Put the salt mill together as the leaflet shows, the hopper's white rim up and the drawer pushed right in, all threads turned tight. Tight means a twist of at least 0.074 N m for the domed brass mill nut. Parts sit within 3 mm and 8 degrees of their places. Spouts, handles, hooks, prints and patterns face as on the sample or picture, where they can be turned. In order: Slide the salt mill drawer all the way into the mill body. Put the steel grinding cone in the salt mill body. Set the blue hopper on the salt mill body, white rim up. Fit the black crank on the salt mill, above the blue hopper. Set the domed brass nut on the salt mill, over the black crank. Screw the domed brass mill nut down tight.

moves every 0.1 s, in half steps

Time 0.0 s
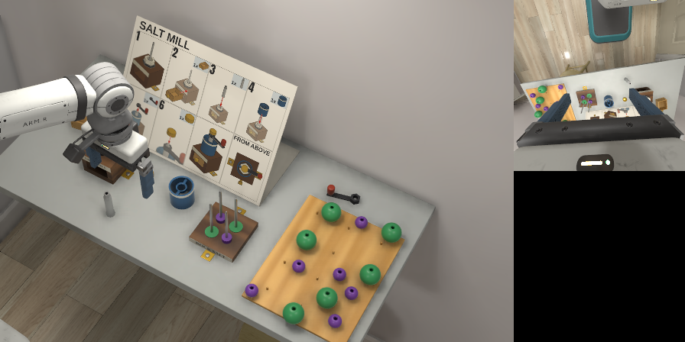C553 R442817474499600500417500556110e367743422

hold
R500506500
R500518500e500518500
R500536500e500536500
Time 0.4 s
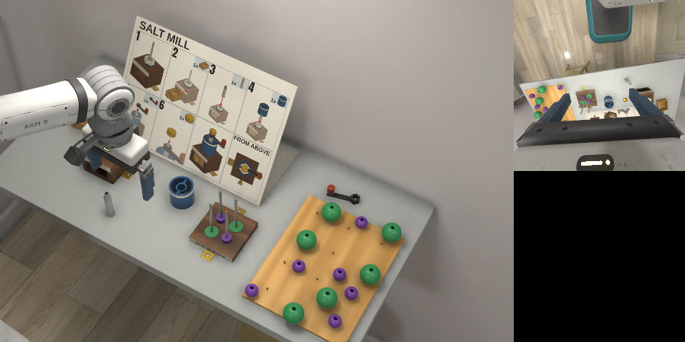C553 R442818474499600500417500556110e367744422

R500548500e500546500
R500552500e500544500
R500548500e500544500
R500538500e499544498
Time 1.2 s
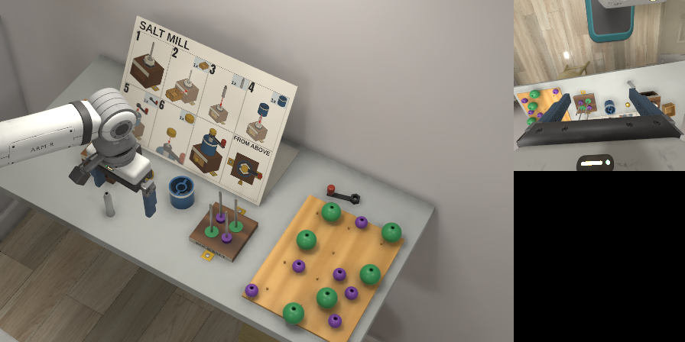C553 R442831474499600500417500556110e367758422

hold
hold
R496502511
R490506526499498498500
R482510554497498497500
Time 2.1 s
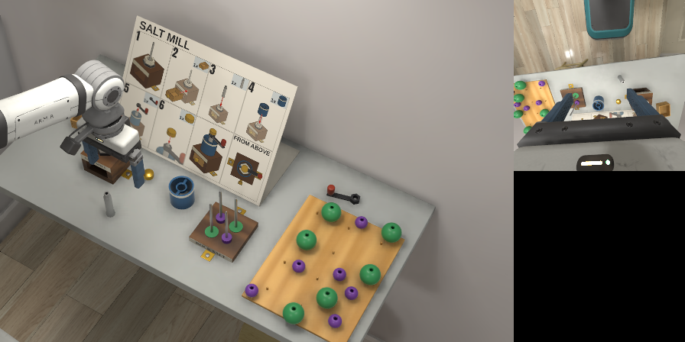C553 R435836495502600495415504553097e372759430

R461522604496494495460
R461522604496496495460
R462522606496496495460
R462524606496494495460
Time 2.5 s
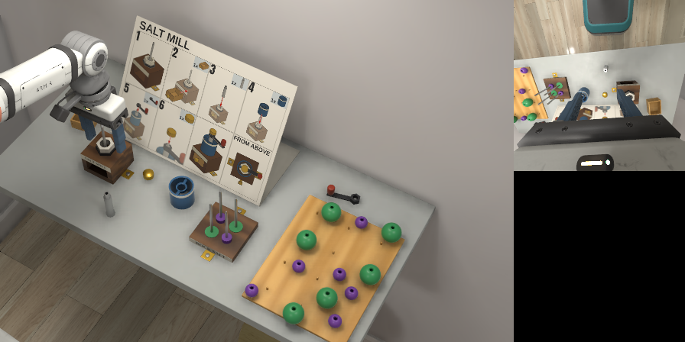C553 R427840516506599492414510550061e377762443

R463526603496494495467
R464532602497494497500
R464536602497496497500
R464540599496496495500
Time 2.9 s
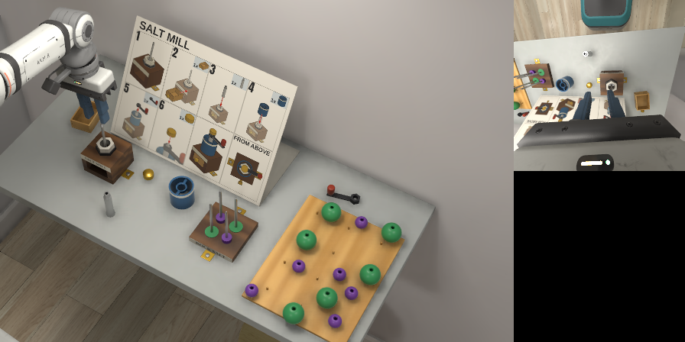C553 R420846535509599489412513546029e379768460

R464544599496494495500
R466548597498494494500
R466550595498494494500
R466552595496494495500
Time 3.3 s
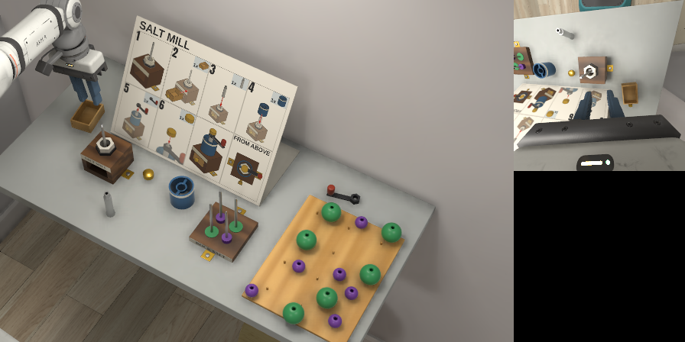C553 R412856558514598486411519542028e379780479

R466552595496494495500
R466552595496496495500
R466550595498496494500
R469554592498494494500
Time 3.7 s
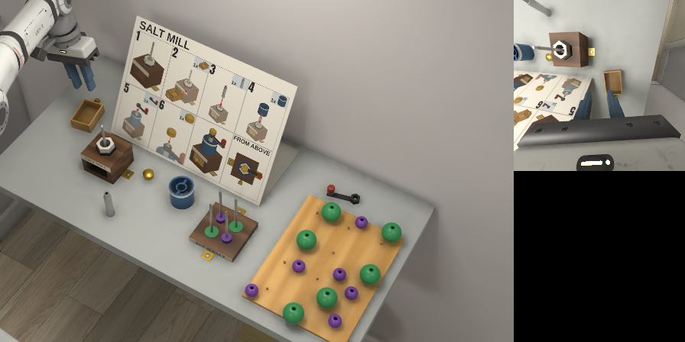C553 R405867578518597484411523538028e377798497

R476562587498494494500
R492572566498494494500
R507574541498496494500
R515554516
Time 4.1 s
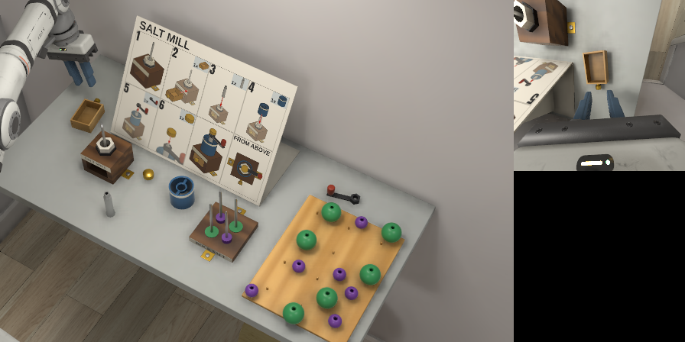C553 R403882592523596482410528534028e376821511

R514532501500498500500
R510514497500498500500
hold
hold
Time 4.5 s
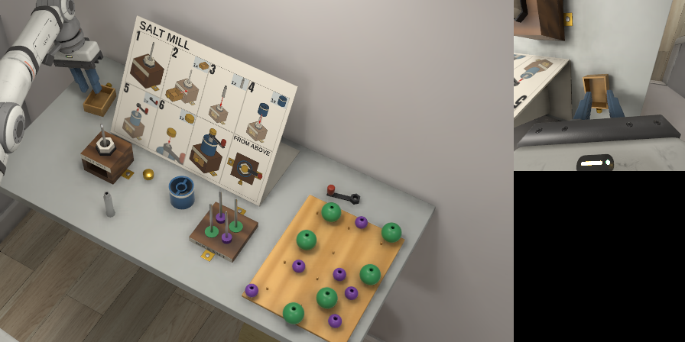C553 R405886592524595482410529533028e377824512

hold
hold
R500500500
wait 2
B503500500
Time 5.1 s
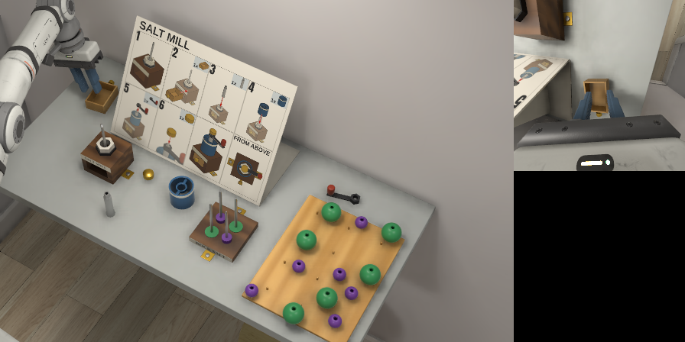C553 R405886592524595482410529533028e377824511

B511500500
B521500500
B526500500
B524500500
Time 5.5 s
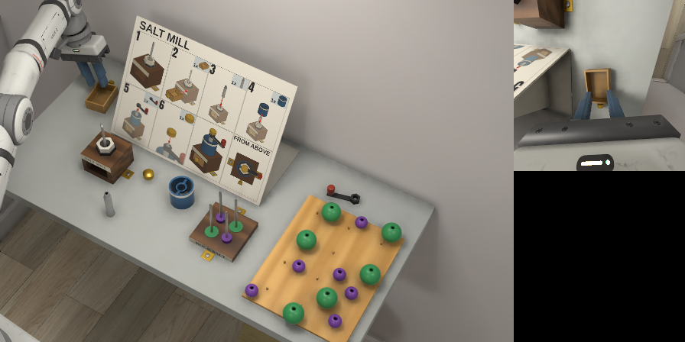C553 R409886597524595482410529533028e381823518

B516500500
hold
hold
hold
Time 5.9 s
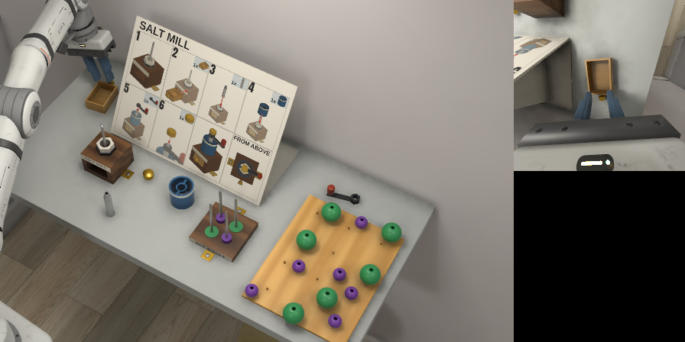C553 R412886602524595482410529533028e383824521

hold
R502500512504500499500
R504504520507498496500
R509522524507498496500
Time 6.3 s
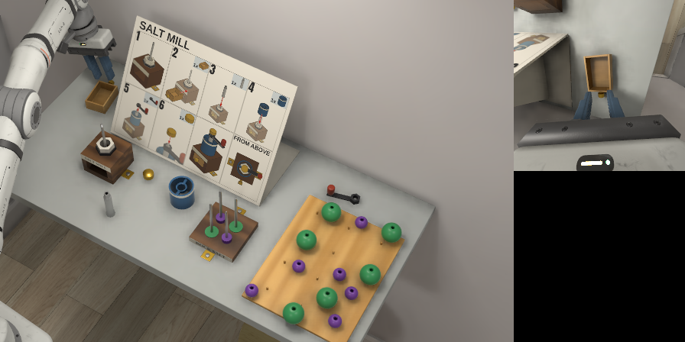C553 R412887604525596484410529533028e383825521

R515538519507498496500
R515540509
R508530501502500499472
R504514499
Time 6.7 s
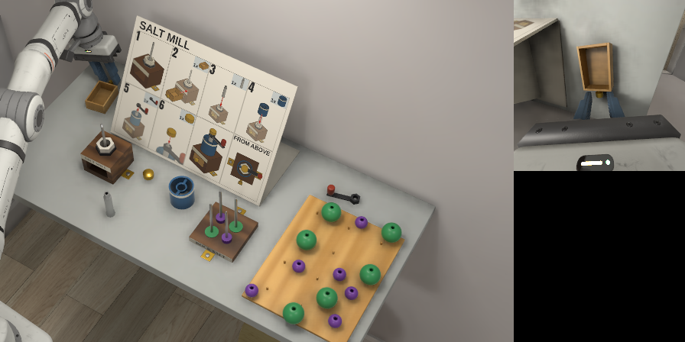C553 R414894606526596487410529534028e384828522

R502506499
R502502499
hold
hold
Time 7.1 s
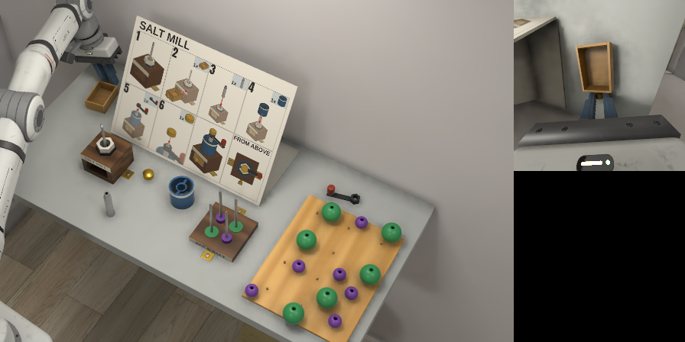C553 R415895606526596488410529534013e384828522

hold
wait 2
R494494489500502500500
R486488480500506500500
R478478466500520500500
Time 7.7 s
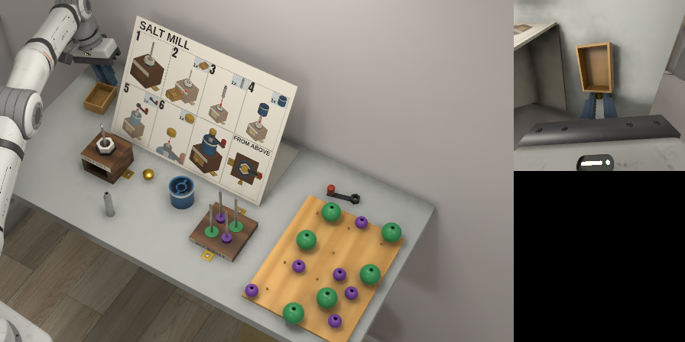C553 R414894604526596487411529535012e383824521

R473472455498538501500
R471466439497558503500
R468460426497570503500
R469456414497578503500
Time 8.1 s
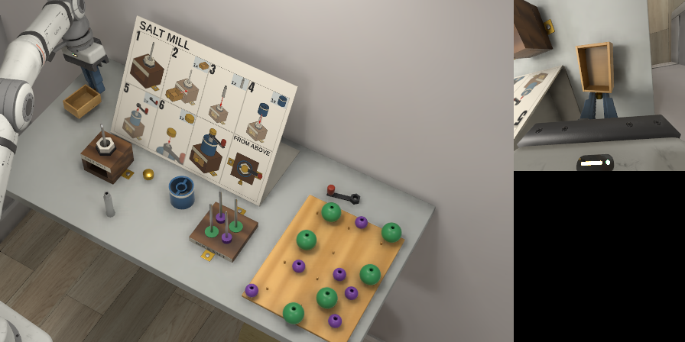C553 R407887592519596477430529565012e382811516

R474456411498582504500
R479456408498584504500
R485458406498584504500
R488458406498584504500
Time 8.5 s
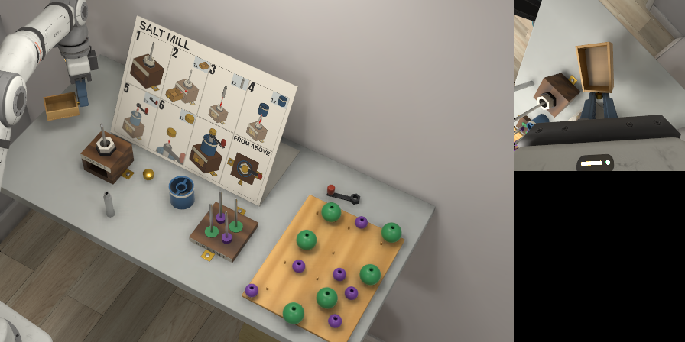C553 R403879576504596471471529591012e384794504

R492460408500584503500
R492464408500582503500
R492468408500582503500
R492474408500582503500
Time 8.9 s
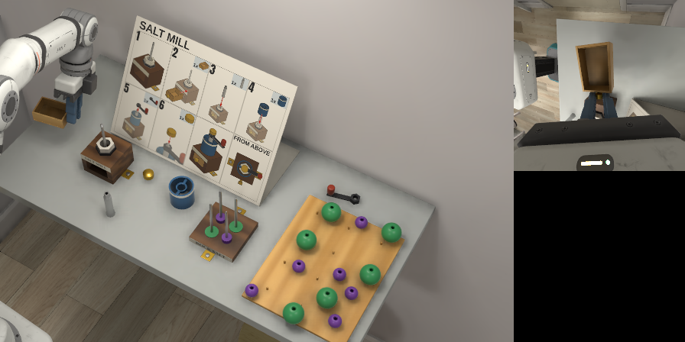C553 R401871554483595475534529589012e386779487

R492480408501582504500
R494488407503582503500
R495494406501582502500
R497500407501582502500
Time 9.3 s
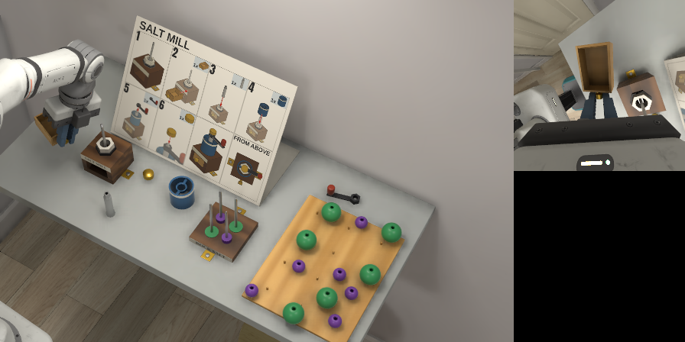C553 R399869537472595488574529561012e385767466

R498504409501582502500
R499518410501582502500
R501534419501582502500
R507556442502580499500
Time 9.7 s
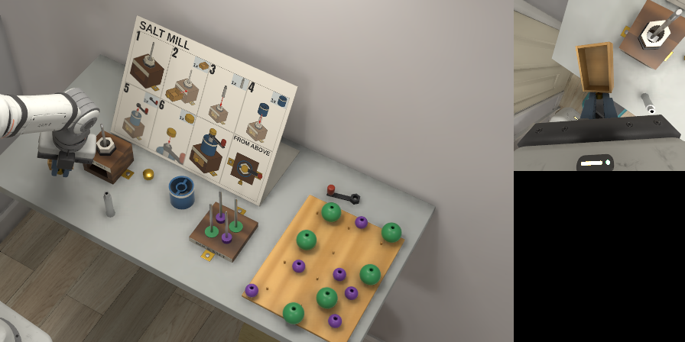C553 R399872517470595510595530502012e379760447

R512572467502576499500
R512574493502562499500
R512564506502548499500
R508548509502528499500
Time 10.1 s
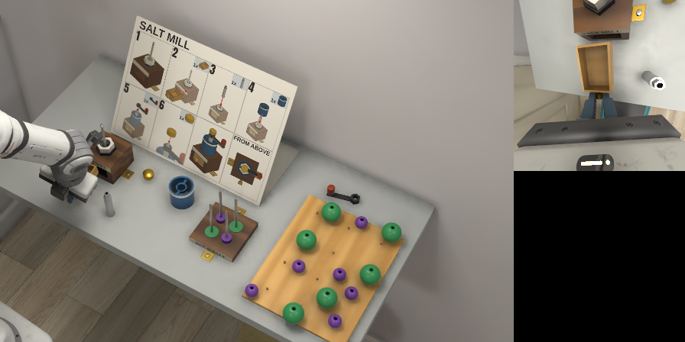C553 R401887513479595523586529459012e381760448

R504534507
R501518504
hold
R500500500500500500500
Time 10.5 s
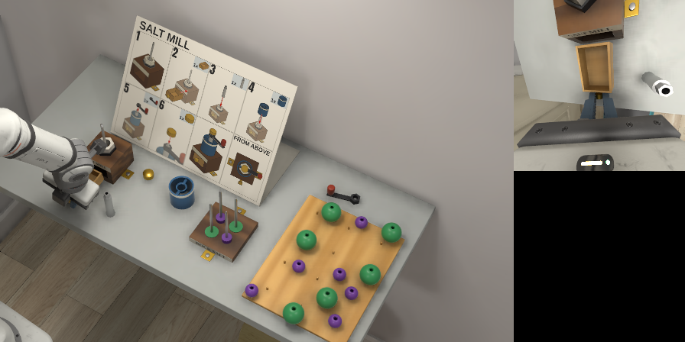C553 R401892514480595525584529455012e383762452

hold
hold
hold
hold
R501498504
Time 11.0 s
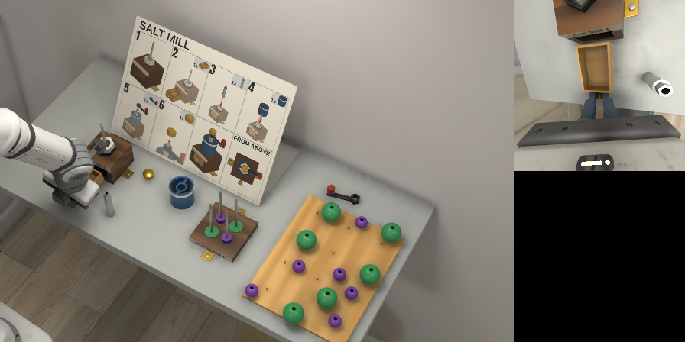C553 R402892514480595524584529455012e384762452

R504496507
R505500509
R506504511
R506508511
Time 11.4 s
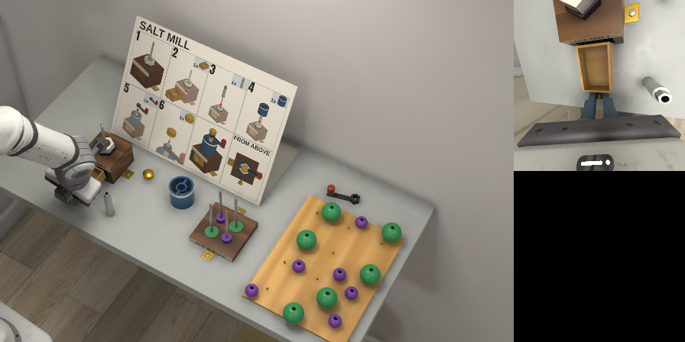C553 R403892516480595524584529455012e384762453

R506510511498500501500
R506502513494500505500
R509492514488500507500
R509490514
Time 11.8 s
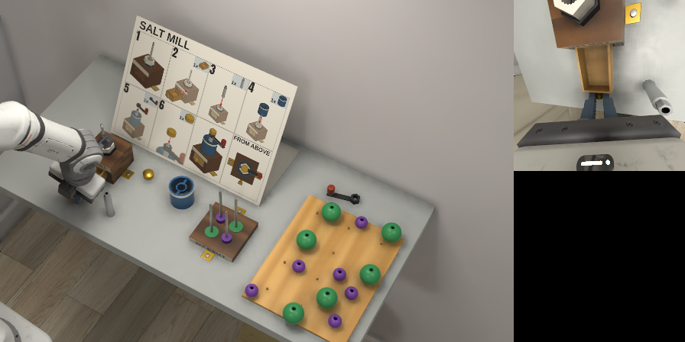C553 R403892517476595518583530453012e386764457

R507494512497500500500
hold
hold
R511494517500502500500
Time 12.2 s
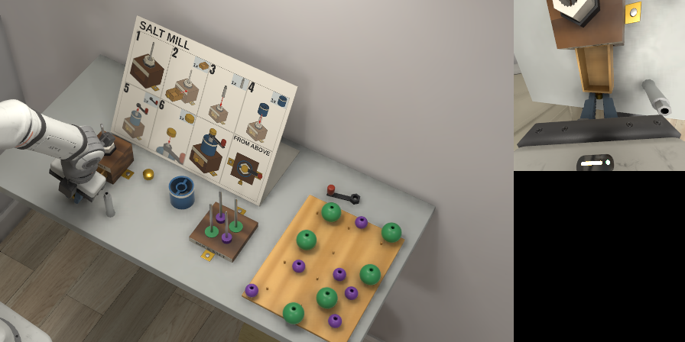C553 R403892517475595517583530453012e387764457

R516492526498502501500
R525492544500500500500
R533496556502500499500
R537498565
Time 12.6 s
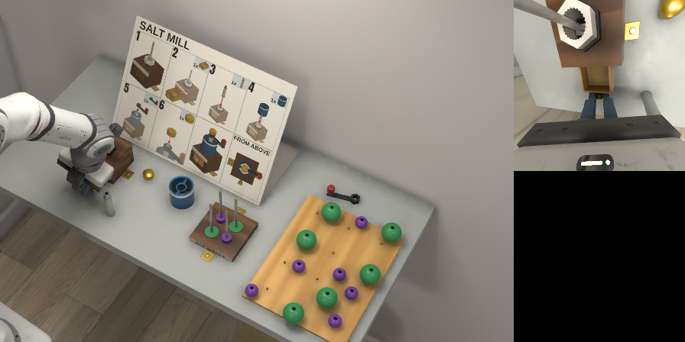C553 R407891523473595513583530452012e389766462

R537498565
R531498554
R525498544
R519498536
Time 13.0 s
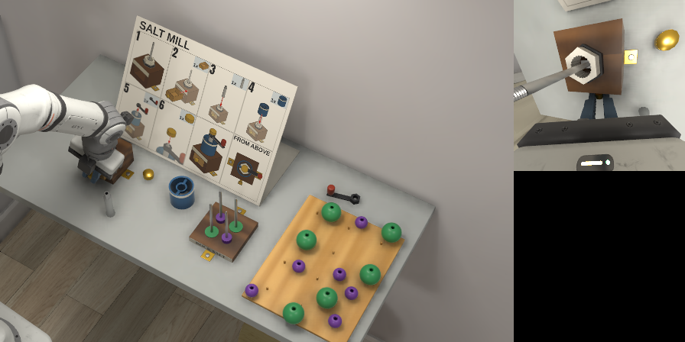C553 R411890531473595513583530452012e392769467

R517500530
R513500523
hold
hold
R505500509506502498514
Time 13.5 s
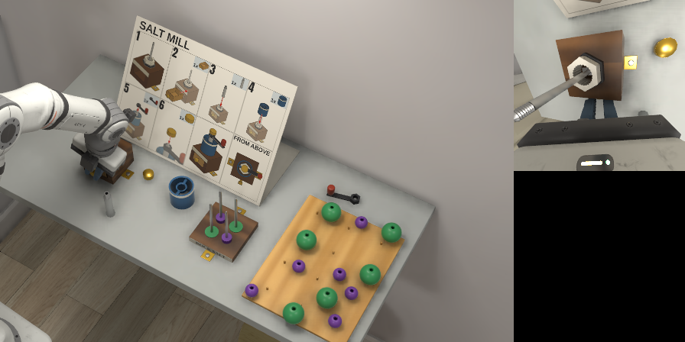C553 R412890532473595513583530452012e393770468

R503500503
hold
hold
hold
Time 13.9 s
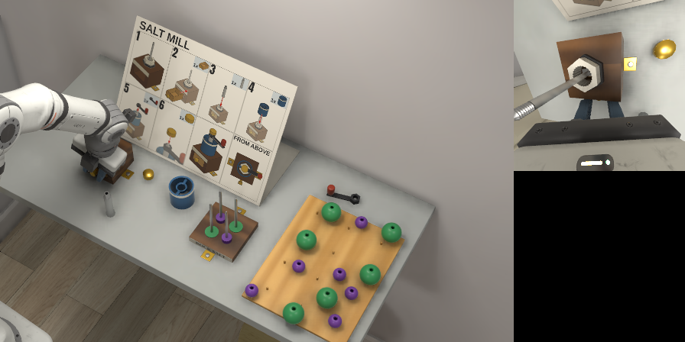C553 R412891533474595515583530452026e393769468

R499498498
hold
hold
hold
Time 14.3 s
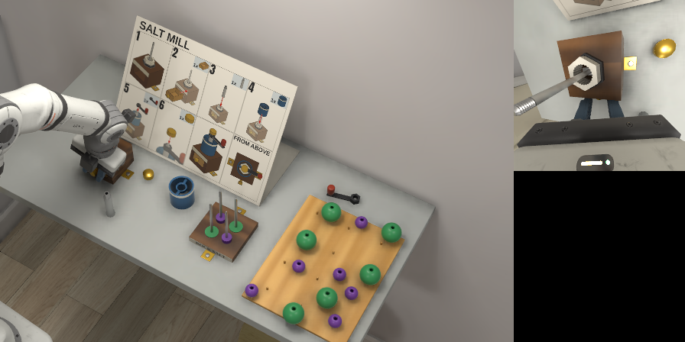C553 R412890533474595516583530452026e393769467

R498490494499500498508
R493478485499496498500
R490462475498484494500
R493450467495470491500
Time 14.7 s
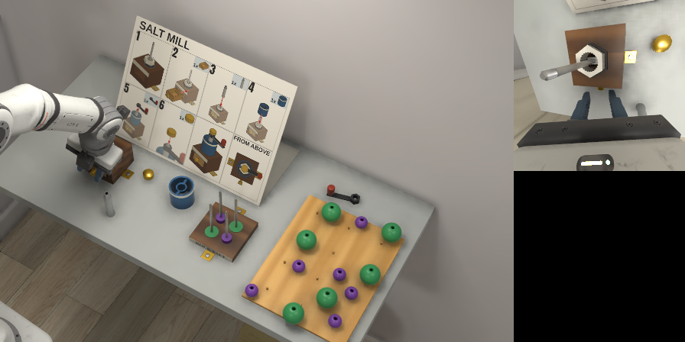C553 R411885529476596512587527458034e390767464

R507434458493452482500
R523426453492440478500
R538434446494434477500
R548452442497434477500
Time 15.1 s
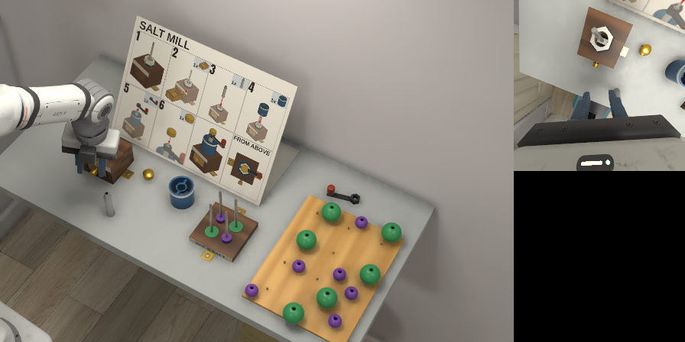C553 R415873520486599502599514492034e384762453

R547484446498444478500
R537512457500456482500
R525526474501472489500
R514524486501486494500
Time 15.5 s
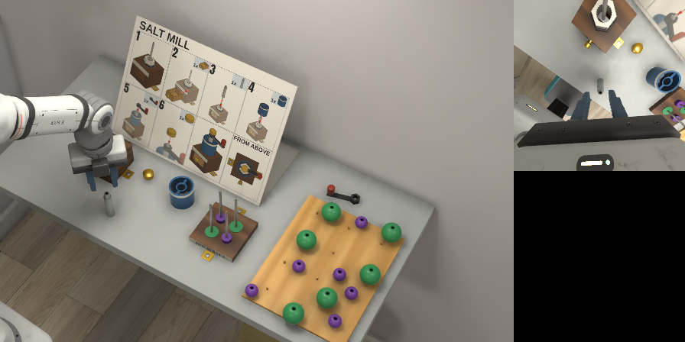C553 R423873511499600500596501526034e382761448

R505514493
R502508499
R500502500
hold
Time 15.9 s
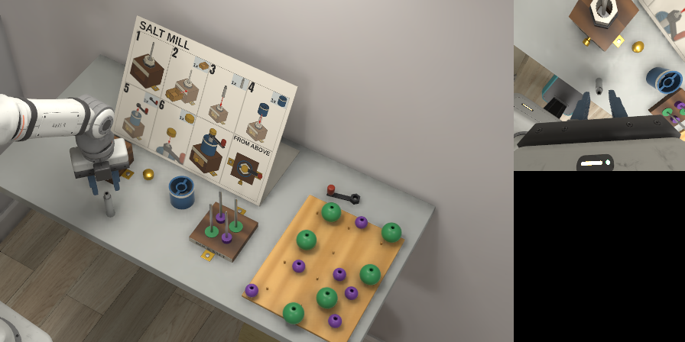C553 R424875511499600499596501527034e382761449

hold
R499512498
R499528498
R500544500
R500550500
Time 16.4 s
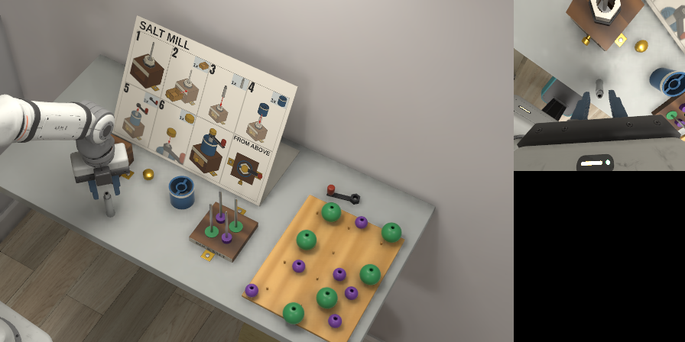C553 R423880510499600499596501527034e384762451

R500544500
R500532500500500500466
R500518500
R500508500
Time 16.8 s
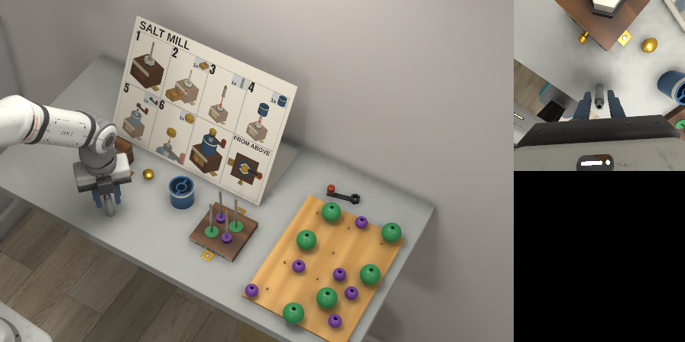C553 R423887510499600499596501527030e387763456

R500502500
hold
hold
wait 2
R500488500
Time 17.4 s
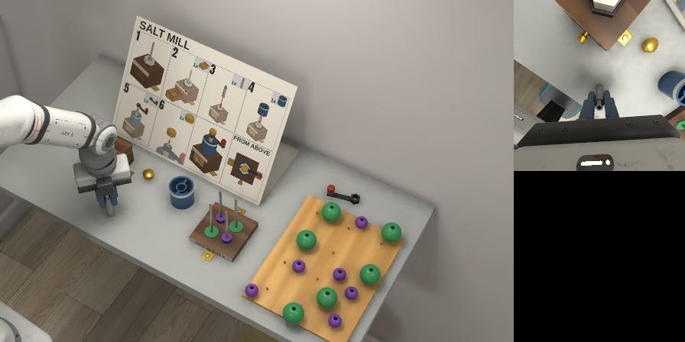C553 R423888510499600499596501527016e387763456

R500472500500502500500
R499448508500506500500
R498428520500510500500
R495412535500512500500
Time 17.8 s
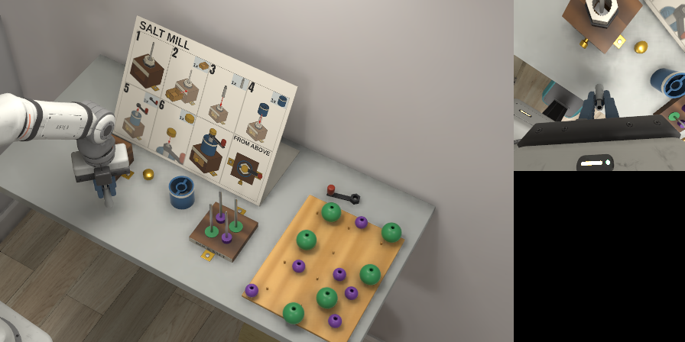C553 R423880512499600499597501524016e384762451

R493406545500514500500
R491406556500516500500
R492412563500516500500
R490420570500516500500
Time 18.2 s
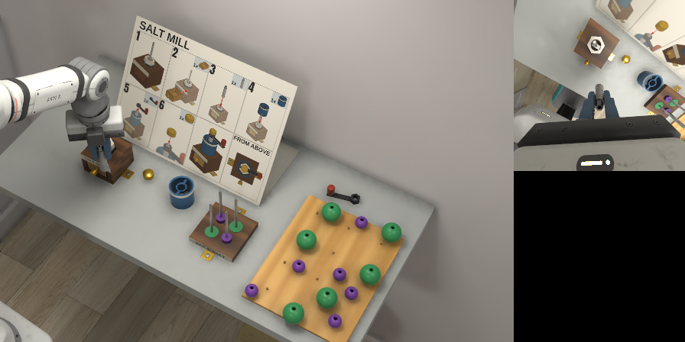C553 R422861522500600499599500514016e381761450

R488428577500516500500
R489446581501514502500
R489466576501512502500
R493490555500508500500
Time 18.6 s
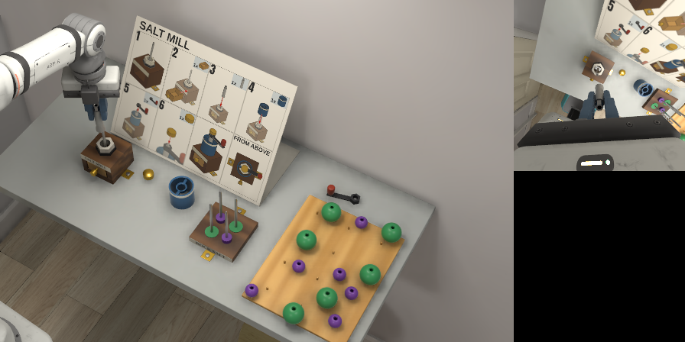C553 R420847539499600499600501502016e383763459

R494502533500504500500
R497506515
R499502506
hold
